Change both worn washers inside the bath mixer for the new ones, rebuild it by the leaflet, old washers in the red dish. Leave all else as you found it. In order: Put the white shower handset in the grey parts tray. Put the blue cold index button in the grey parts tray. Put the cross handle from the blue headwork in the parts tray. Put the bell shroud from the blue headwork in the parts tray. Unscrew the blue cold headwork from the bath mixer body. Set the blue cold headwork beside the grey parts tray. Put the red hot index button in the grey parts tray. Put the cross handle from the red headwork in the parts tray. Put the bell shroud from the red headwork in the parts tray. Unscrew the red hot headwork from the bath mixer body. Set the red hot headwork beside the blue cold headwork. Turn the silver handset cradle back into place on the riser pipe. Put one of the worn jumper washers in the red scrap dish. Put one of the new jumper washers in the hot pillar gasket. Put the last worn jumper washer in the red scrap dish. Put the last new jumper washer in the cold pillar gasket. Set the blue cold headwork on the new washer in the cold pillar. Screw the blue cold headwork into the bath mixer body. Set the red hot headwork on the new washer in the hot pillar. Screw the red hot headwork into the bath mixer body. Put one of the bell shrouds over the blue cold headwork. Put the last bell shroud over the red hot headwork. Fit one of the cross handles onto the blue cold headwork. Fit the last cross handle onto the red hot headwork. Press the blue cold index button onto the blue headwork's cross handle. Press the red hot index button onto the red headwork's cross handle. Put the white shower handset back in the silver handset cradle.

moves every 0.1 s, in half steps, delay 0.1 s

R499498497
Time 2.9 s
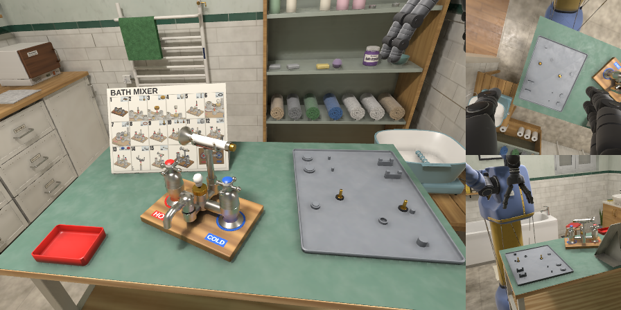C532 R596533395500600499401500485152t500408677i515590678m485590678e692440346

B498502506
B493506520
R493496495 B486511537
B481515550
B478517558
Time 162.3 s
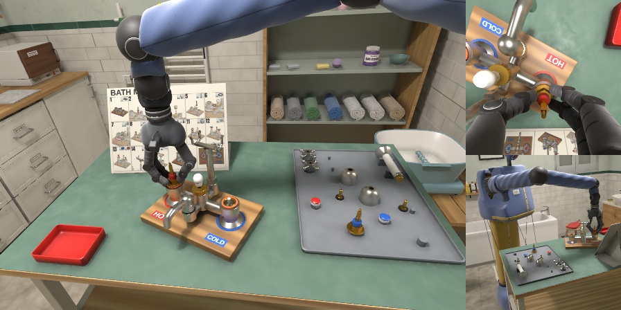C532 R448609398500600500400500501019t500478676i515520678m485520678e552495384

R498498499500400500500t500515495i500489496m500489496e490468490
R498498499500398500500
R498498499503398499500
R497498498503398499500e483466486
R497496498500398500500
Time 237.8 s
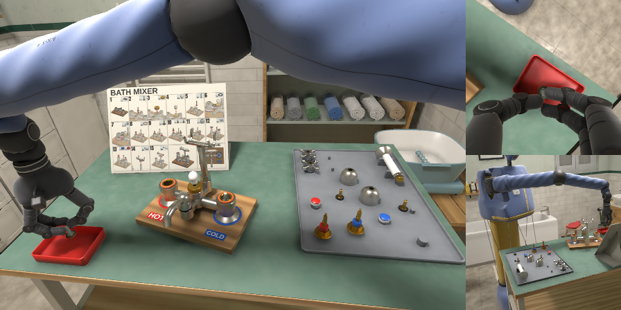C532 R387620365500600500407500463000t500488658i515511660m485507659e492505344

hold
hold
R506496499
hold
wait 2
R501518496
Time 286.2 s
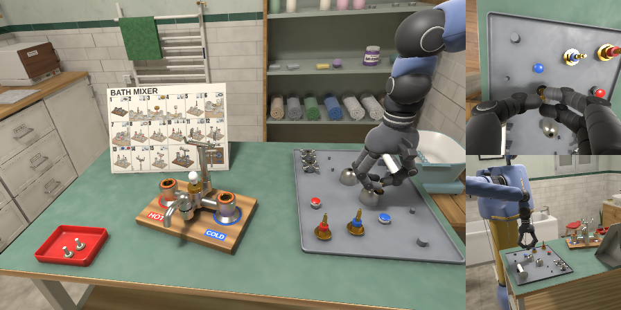C532 R580613385500600500400500506000t500486658i515510660m485504659e682493363

R397466494499484502500e414472547
R394470495499482502500
R392472494500482500500
R392476494500482500500
R392478494499482502500e404480533
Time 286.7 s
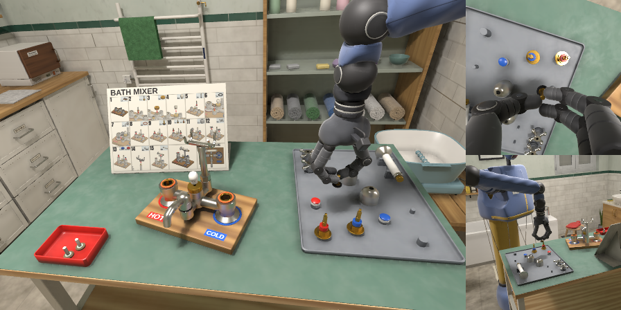C532 R552605385501600500401501489000t500486658i515510660m485504659e656485377

R392478494501482503500e405480529
R392480494502482501500e401484527
R392484494502484501500e399490523
R392486494500484500500e400494518
R392490494500486500500e399498516
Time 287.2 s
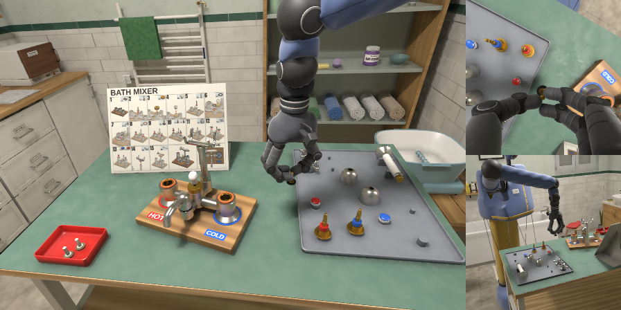C532 R522601384501600500404501473000t500486658i515510660m485504659e627479386

R391494495502486501500e402500512
R391500495501490503500e402504508
R394504492501494503500e400508504
R410510494502496501500
R430516496
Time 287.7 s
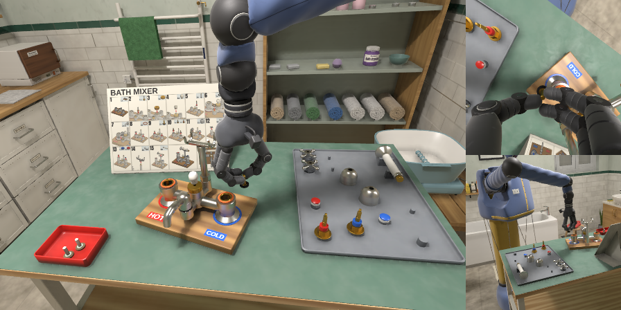C532 R496602383500600499407500464000t500486658i515510660m485504659e597479388

R455520498
R475518497
R488512496
R495510497
R497506498
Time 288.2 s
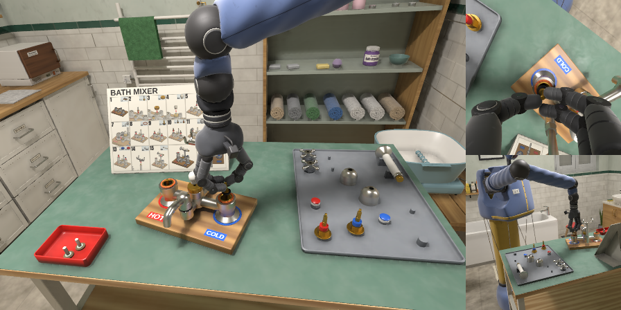C532 R484607382500600500407500463000t500486658i515510660m485504659e586482389

R498504499
hold
hold
hold
hold
hold
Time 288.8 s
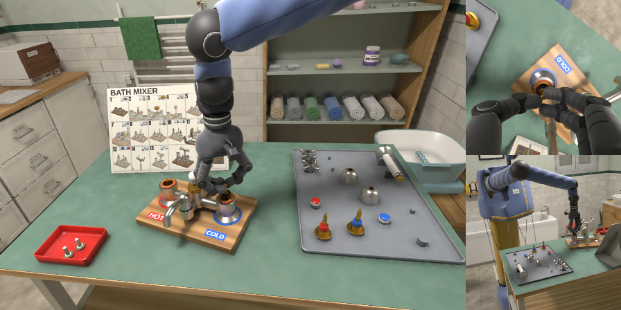C532 R484608383500600500407500464000t500486658i515510660m485504659e586484389

R498500496
R496506495
R497508498
R498506499
R499502497
R498502496
